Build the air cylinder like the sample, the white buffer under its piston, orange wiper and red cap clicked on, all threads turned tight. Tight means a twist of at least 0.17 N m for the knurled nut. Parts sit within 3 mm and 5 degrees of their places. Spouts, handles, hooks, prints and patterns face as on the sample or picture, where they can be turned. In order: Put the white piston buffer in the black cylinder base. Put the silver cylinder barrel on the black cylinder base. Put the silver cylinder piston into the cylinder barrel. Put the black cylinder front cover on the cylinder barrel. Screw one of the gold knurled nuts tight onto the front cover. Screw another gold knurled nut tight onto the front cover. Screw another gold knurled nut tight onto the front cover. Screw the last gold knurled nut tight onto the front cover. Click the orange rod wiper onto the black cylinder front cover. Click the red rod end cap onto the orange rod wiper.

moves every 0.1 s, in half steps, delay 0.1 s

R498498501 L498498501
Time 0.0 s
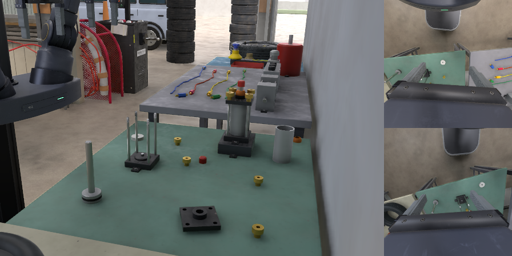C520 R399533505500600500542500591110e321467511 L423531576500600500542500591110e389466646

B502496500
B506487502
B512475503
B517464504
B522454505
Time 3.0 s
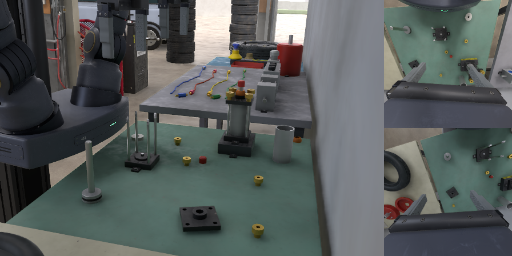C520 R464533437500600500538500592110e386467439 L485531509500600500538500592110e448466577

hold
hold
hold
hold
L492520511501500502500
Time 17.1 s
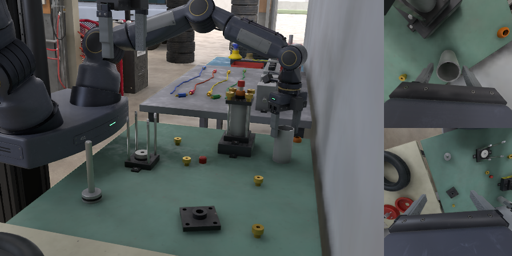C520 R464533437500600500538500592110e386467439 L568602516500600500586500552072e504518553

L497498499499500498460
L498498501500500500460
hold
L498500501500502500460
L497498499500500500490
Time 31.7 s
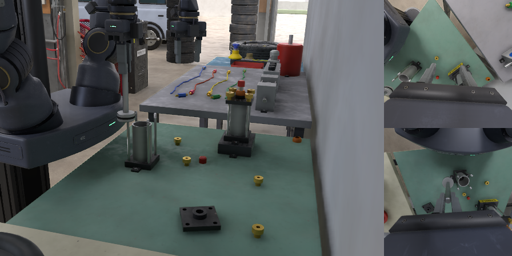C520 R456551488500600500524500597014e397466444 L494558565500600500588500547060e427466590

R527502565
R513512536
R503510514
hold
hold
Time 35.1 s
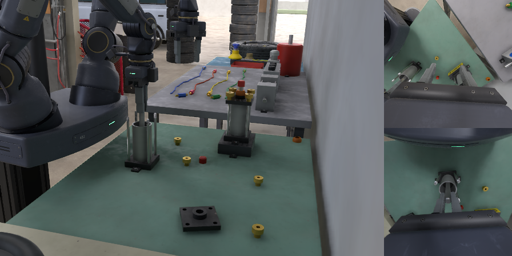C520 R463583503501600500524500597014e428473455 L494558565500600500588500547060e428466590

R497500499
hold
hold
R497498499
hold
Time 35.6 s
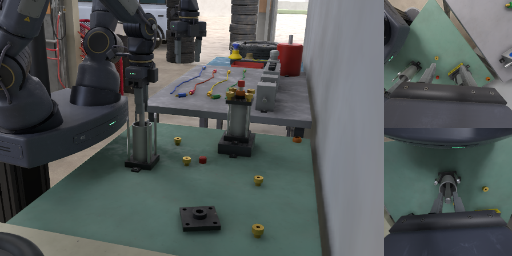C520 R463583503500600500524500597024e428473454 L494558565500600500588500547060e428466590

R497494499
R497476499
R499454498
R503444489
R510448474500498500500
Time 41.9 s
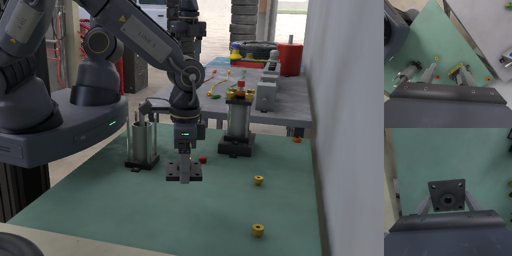C520 R494600447501600500497500600080e436491427 L494558565500600500588500547060e427466590

R451418592500518500500
R449418593500516500500
R447426594501516502500
R446434597501516502500
R443444603500516500500
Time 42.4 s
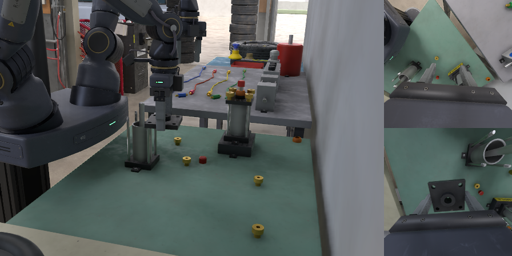C520 R479577474500600500515500599080e422474441 L494558565500600500588500547060e428466590

R443458603500514500500
R446478599501510502500
R451496589
R465510563502502499500
R478512535e514504513
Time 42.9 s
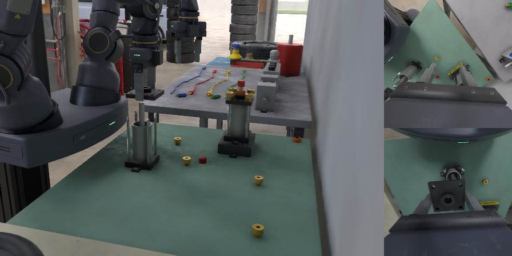C520 R465571500500600500524500597080e420470452 L494558565500600500588500547060e428466590

R489508513
R495502503
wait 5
R499498498
hold
hold
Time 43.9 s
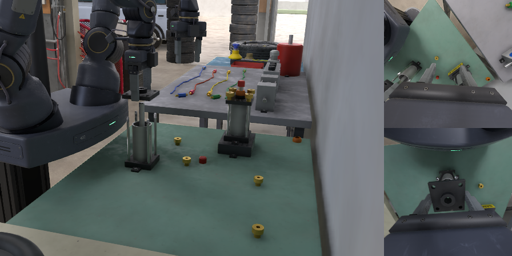C520 R463572503500600500524500597080e422471452 L494558565500600500588500547060e428466590

hold
R497508499
R498516497
R498520497
R497524499
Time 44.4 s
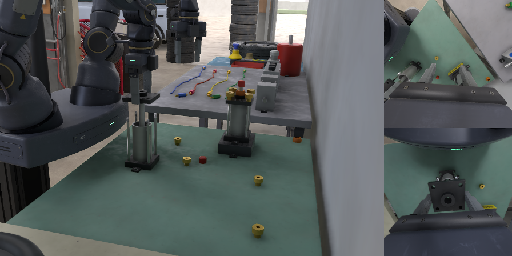C520 R463575503500600500524500597080e423471452 L494558565500600500588500547060e428466590

R498536501
R497544499
R497540499
R497528499
R497524499500500500500
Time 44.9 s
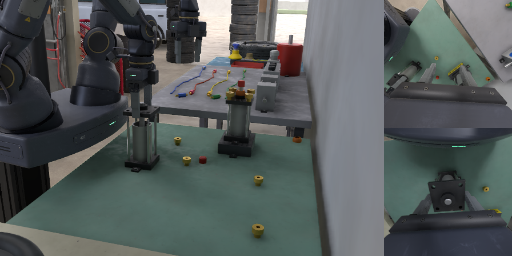C520 R464585503500600500524500597080e429474455 L494558565500600500588500547060e428466590

R497526499
R497524499
R497520499
R497518499
R497516499
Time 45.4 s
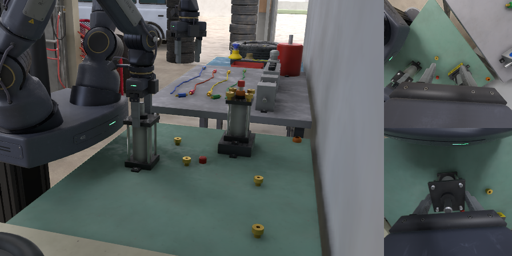C520 R463592503500600500524500597080e433476458 L494558565500600500588500547060e428466590

R497508499
hold
hold
R497504499500500500510
hold
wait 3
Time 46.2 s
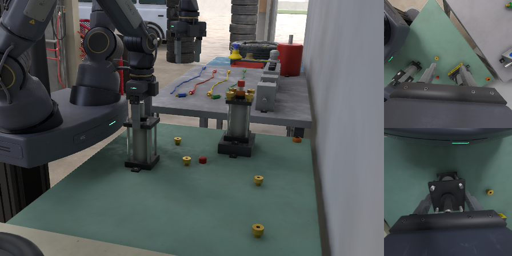C520 R463593503500600500524500597088e434477458 L494558565500600500588500547060e428466590

R497500499
R497484499
R497460499
R497434499
R499416498
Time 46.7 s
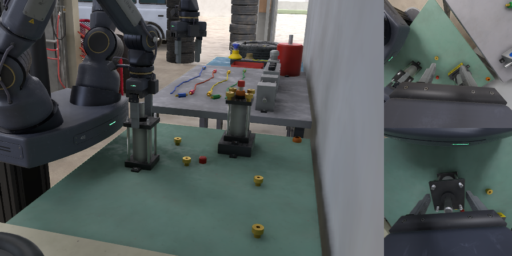C520 R463589503500600500524500597090e432475457 L494558565500600500588500547060e428466590

R506424490500498500500
R516454475500496500500
R537488452500488500500
R559514426500472500500
R573532409498456501500e538536449
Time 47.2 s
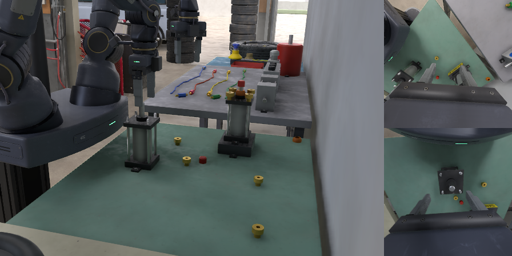C520 R468575497500600500520500598090e423472450 L494558565500600500588500547060e428466590

R576540402500444500500
R575542405500440500460
R574544403499438498460
R572542407499438498460
R573542406499438498500
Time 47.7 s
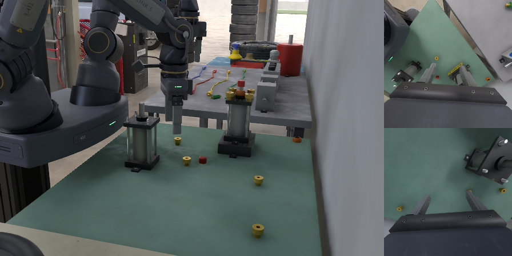C520 R488585472499600500470500595090e434484436 L494558565500600500588500547060e428466590

R577544404499438498465
R575542405499438498500
R577542404499436498500
R575542405499438498500
R576544407499440498500
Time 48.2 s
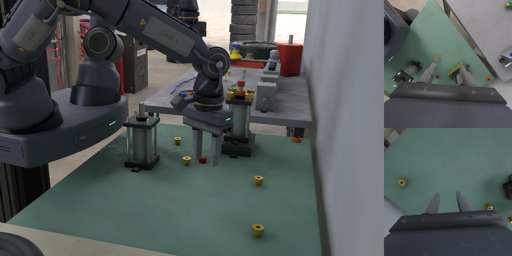C520 R509597446499600500423500563042e443503424 L494558565500600500588500547060e427466590

R577544404499446498500e541600484
R573542413499460498500
R565542420499476498500
R551536439499486498500
R532528464
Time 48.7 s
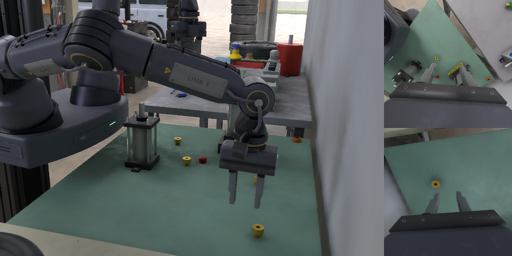C520 R529610421499600500404499527042e454528422 L494558565500600500588500547060e427466590

R518516483
hold
hold
hold
R500498500
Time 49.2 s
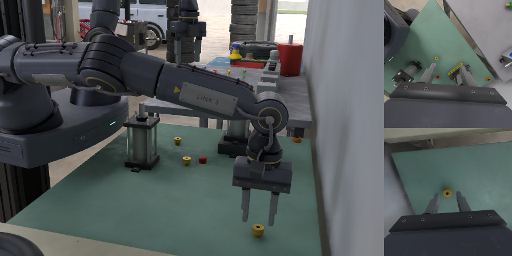C520 R534614415500600500403500524042e458536425 L494558565500600500588500547060e427466590

hold
hold
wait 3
R499498503
hold
hold
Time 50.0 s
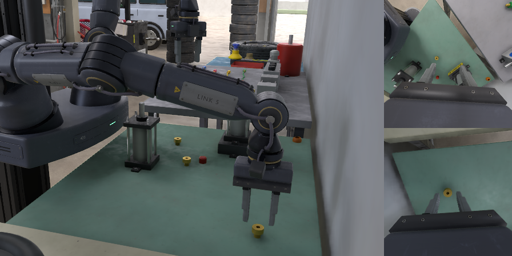C520 R534614415500600500403500524042e458537426 L494558565500600500588500547060e427466590

hold
R497514499
R497528499
R497528499
R497518499
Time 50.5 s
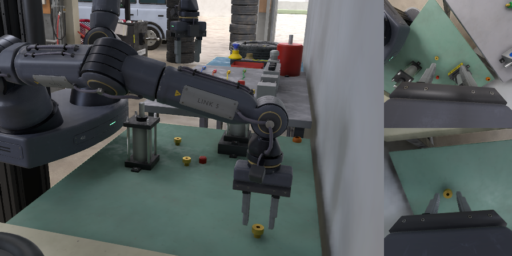C520 R534617415500600500403500524042e459539426 L494558565500600500588500547060e427466590

R497508499
hold
hold
R498498501500500500460
hold
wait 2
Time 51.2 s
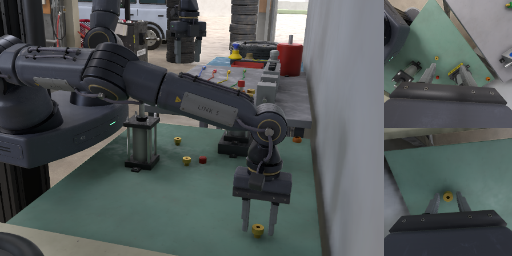C520 R534620415500600500403500524042e459540426 L494558565500600500588500547060e427466590

hold
hold
hold
hold
R490480510500498500500
R480462522500490500500
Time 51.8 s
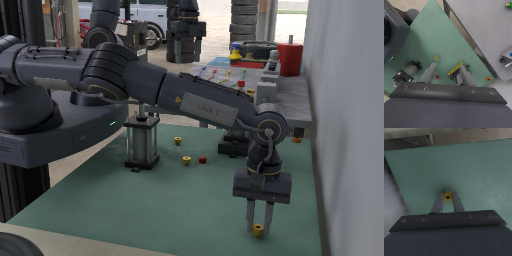C520 R534620416500600500403500524023e458538426 L494558565500600500588500547060e427466590

R462450542500468500500
R442448565500444500500
R432448579502420499500e452422467
R430450583503404501500e455440473
R425452588501392502500
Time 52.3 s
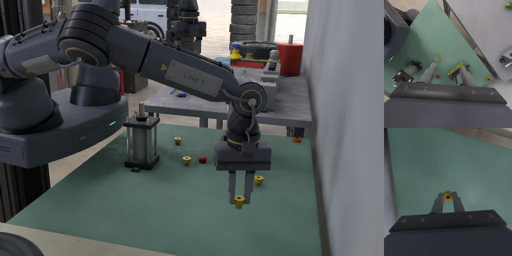C520 R523608429500600500401500485023e450521419 L494558565500600500588500547060e427466590

R425454588501390502500
R427454587501392502500
R426452589500390500500e472466495
R428454588500392500500
R427454587501392502500
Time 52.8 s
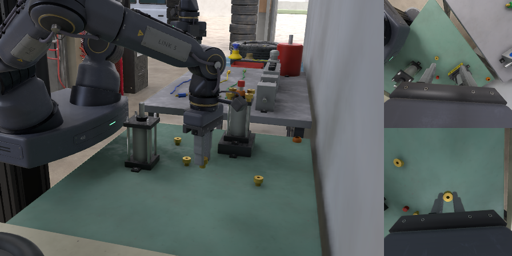C520 R501594455501600499470500404023e439506416 L494558565500600500588500547060e427466590

R425452588501390502500
R425454588501392502500e494484506
R427454587501400502500e500490509
R426456589501410502500e507488517
R429460586501434502500
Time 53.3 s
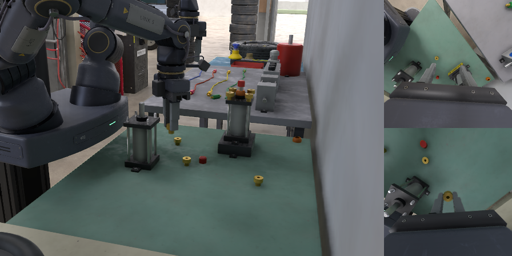C520 R484583476500600500557499418023e437501418 L494558565500600500588500547060e427466590

R436466575501462502500
R453478556500484500500
R468492536
R481498520
hold
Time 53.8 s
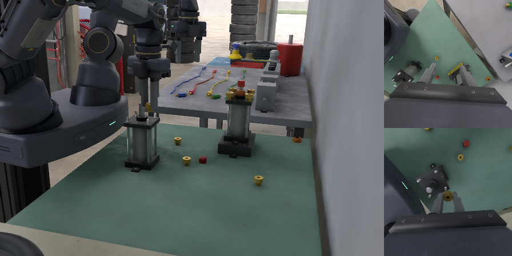C520 R469576493500600499581499442023e439497424 L494558565500600500588500547060e428466590

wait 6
R497500499
hold
hold
R499512498
R498524497503500501500
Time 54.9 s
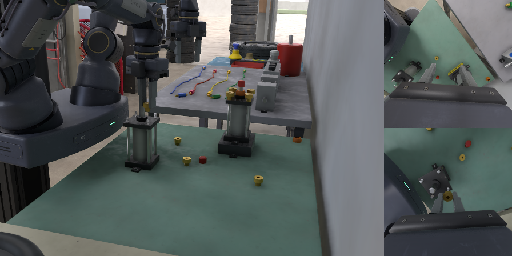C520 R468577494500600499581500441023e439497425 L494558565500600500588500547060e428466590

R496526497
R497520499
R498516501
R498516501
R497516499
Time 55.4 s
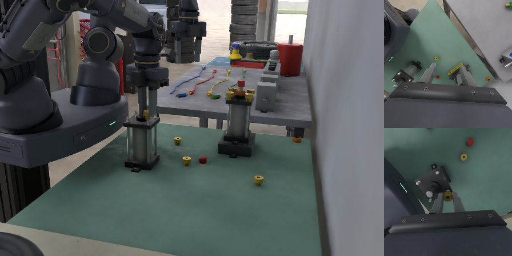C520 R468583494500600501581501441023e441499424 L494558565500600500588500547060e428466590

R497514499
R497508499
R497504499
hold
hold
R497502499500544500500
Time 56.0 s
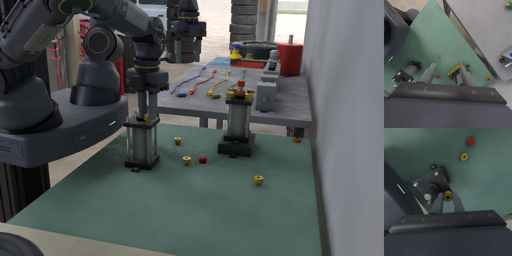C520 R468585494500600501581501441023e442500424 L494558565500600500588500547060e428466590

R497502499500590500500e492476514
R497500499500612500500
R497500499500616500500
R498500501498618501500
R498500501498618501500e488470527
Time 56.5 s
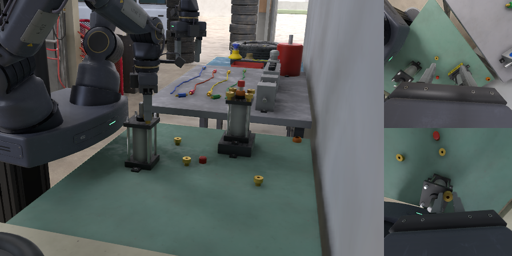C520 R468585494500600500495500400023e439492430 L494558565500600500588500547060e428466590

R498500501500618500500
R498500501500622500500
R498500501500620500500
R498500501500620500500
R498500501498618501500e491478528
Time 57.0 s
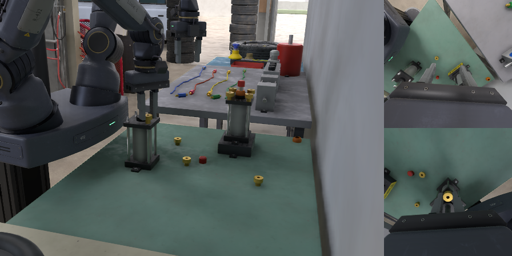C520 R468585494500600500413500451023e435485436 L494558565500600500588500547060e428466590

R498500501498620501500
R499500498500618500500
R499500498500618500500
R499500498500618500500
R499500498500620500500
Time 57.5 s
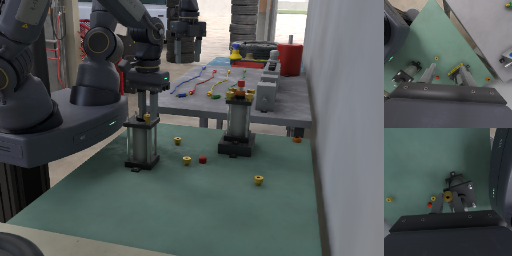C520 R469585494500600500418500557023e431478445 L494558565500600500588500547060e428466590

R499500498500620500500
R499500498500618500500
R499500498500620500500
R499500498500618500500
R497500499500620500500
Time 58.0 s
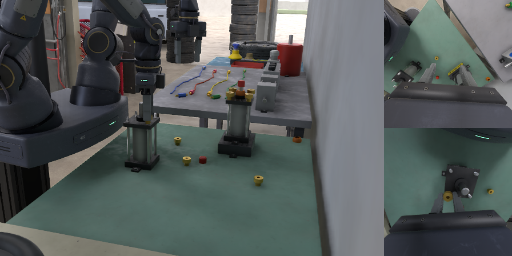C520 R469585494500600500516500599023e427473454 L494558565500600500588500547060e428466590

R497500499500620500500e489490529
R497500499500618500500
R497500499500618500500
R497500499500618500500
R497500499500618500500
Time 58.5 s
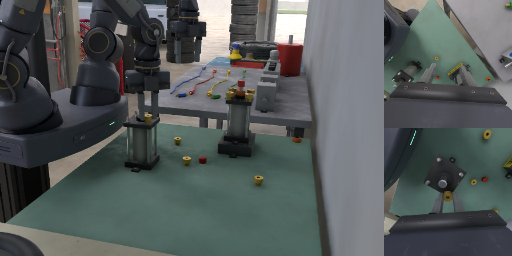C520 R469585494500600500596500528023e424470463 L494558565500600500588500547060e428466590

R497502499500618500500
R497502499500616500500
R497502499500612500500
R497502499500600500500e485498559
R497500499500564500500
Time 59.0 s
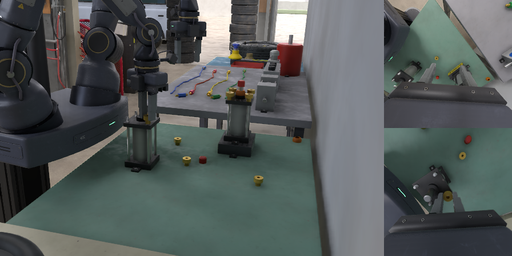C520 R468585494500600501563500423023e418468478 L494558565500600500588500547060e428466590

hold
R497500499500504500500
hold
hold
R497500499500498500510
R497500499500498500507
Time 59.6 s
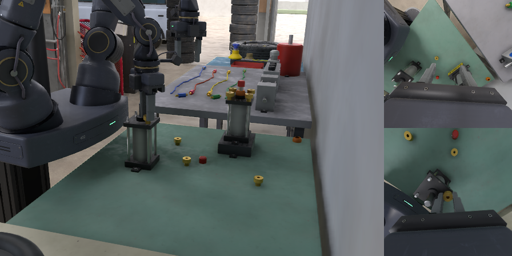C520 R468585494500600500555500416023e418468480 L494558565500600500588500547060e428466590

hold
hold
hold
R497500499
R497500499500494500500
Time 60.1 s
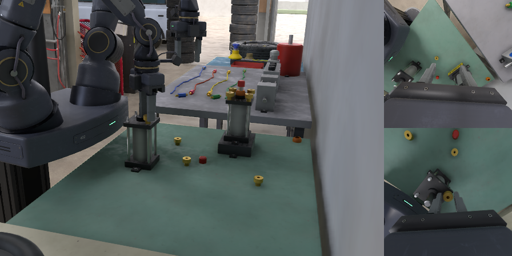C520 R468585494500600500556500417030e418468480 L494558565500600500588500547060e428466590

R497500499500462500500
R497498499500424500500
R499498498500398500500
R499498498500388500500
R498498501500382500500
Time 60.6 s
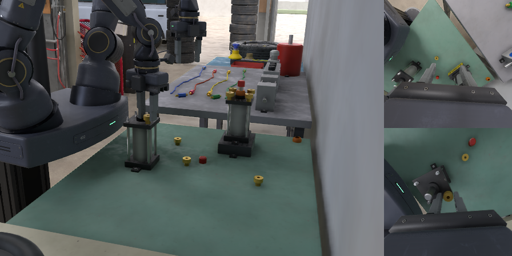C520 R468586494500600500588500453030e420468475 L494558565500600500588500547060e428466590

R498498501500380500500
R499500498500382500500
R499500498500380500500
R497498499500380500500
R497498499500382500500
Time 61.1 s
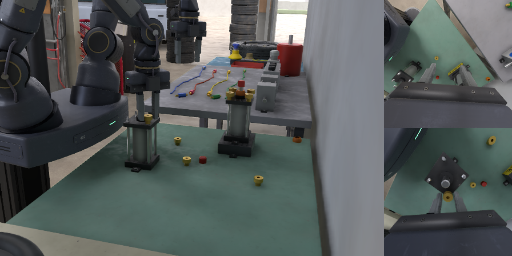C520 R469585494500600500574500567030e424470463 L494558565500600500588500547060e428466590

R497500499501380502500
R497500499501382502500
R498498501500382500500
R496498500500382500500
R497500499500382500500
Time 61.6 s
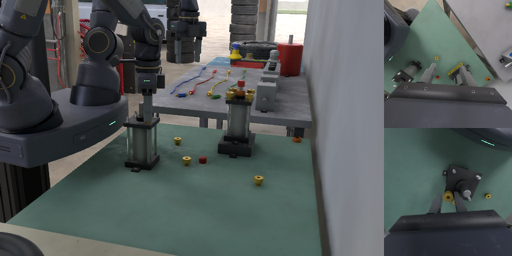C520 R469585494500600500481500598030e427473455 L494558565500600500588500547060e428466590

R497500499500378500500e516522459
R497498499500380500500
R497498499500380500500
R498500501500382500500
R497500499500382500500
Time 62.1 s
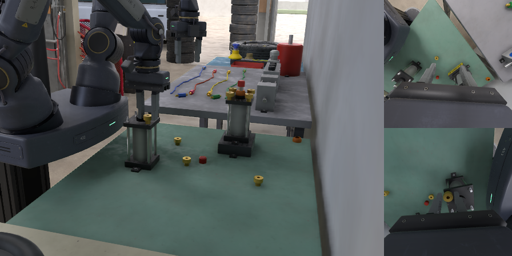C520 R468585494500600499401500516030e432479444 L494558565500600500588500547060e427466590

R499498498500380500500
R497498499500382500500
R498500501500382500500
R498500501500378500500
R499498498500382500500
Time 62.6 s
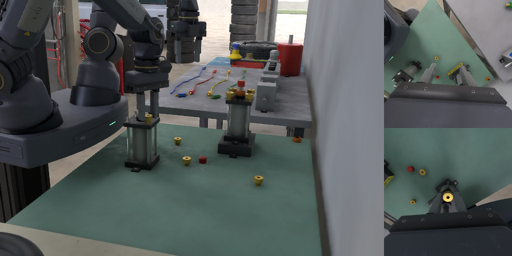C520 R468585494500600500435500424030e435485437 L494558565500600500588500547060e427466590

R497498499500380500500e517536465
R497500499500380500500
R497500499500380500500
R498498501500392500500
R498498501501408502471
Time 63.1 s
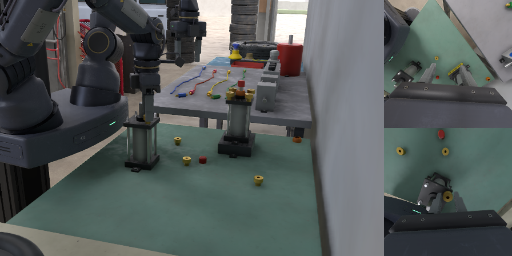C520 R469585494500600500548500413030e440495428 L494558565500600500588500547060e427466590

R497500499500444500500
R497500499
R497498499500498500500
hold
hold
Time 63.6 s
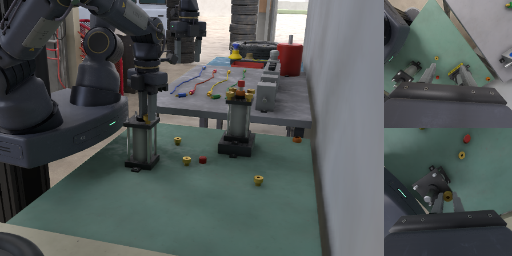C520 R468585494500600500575500434022e441497427 L494558565500600500588500547060e427466590

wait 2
R498498501500540500500
R498498501500580500500
R498498501500602500500e489474518
R498498501500614500500
R497498499500620500500
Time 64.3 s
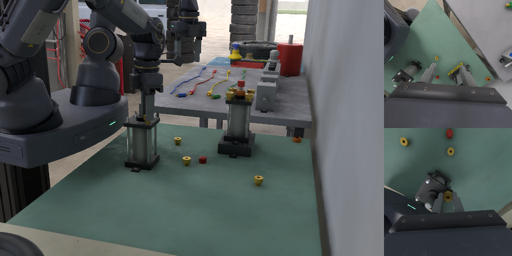C520 R468585494500600500525500403021e439492431 L494558565500600500588500547060e428466590

R497498499500620500500
R499498498500618500500
R499498498500618500500
R499498498500622500500
R499498498500622500500
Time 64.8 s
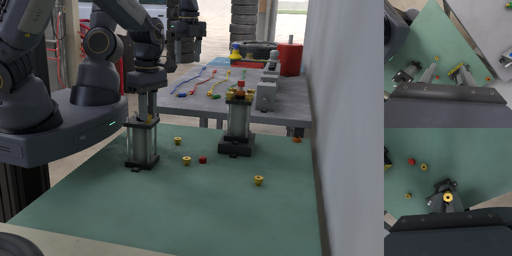C520 R468585494500600500431500427021e435484437 L494558565500600500588500547060e428466590

R497498499500618500500e488478527
R497498499500620500500
R497498499500618500500
R497498499498618501500
R497498499498620501500
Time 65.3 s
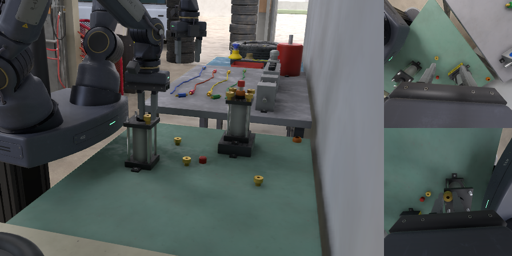C520 R469585494500600500405500531021e431478445 L494558565500600500588500547060e428466590

R497498499500620500500
R497498499500620500500
R497498499500620500500
R497498499500620500500
R497498499500620500500
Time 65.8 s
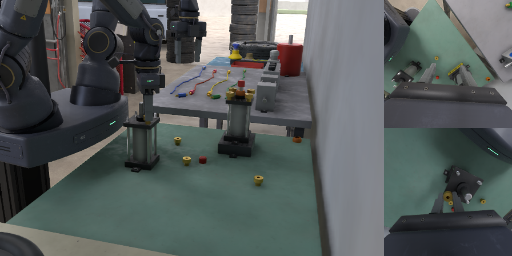C520 R469585494500600500498500600021e426472457 L494558565500600500588500547060e428466590

R497498499500620500500
R497498499500620500500e490492531
R497500499500618500500
R497500499500618500500
R497500499500620500500
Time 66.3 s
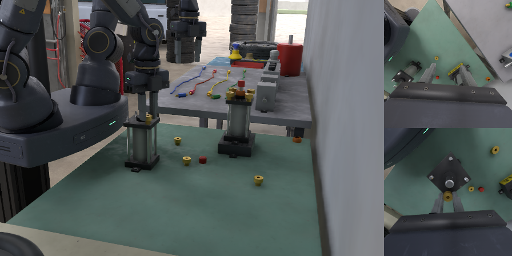C520 R469585494500600500584500555021e423470465 L494558565500600500588500547060e428466590

R497500499500620500500
R497500499500618500500
R498500501500618500500
R498500501500608500500
R498500501500590500500e486502545
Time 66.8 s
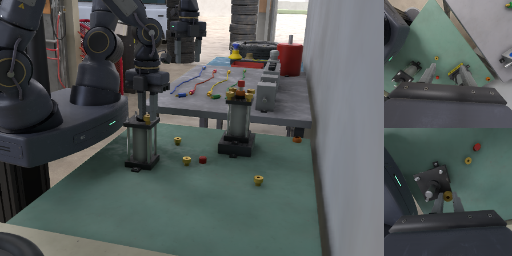C520 R468586494500600500585500448021e420468476 L494558565500600500588500547060e428466590

R498498501500554500500
hold
R498498501500502500500
hold
hold
R498498501500498500510
